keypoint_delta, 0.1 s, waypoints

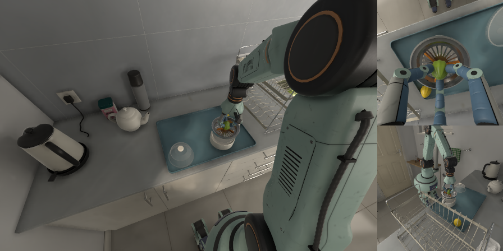R 186 521 442, -1 100 -1, -89 0 46, 28, tips 0 -23 145, 19 10 145, -19 10 145. Base. Camera 675, 0 77 63, 100 0 0

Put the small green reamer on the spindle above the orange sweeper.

R499500500508500497496501504t500495500i503502500m496502500 B500500500
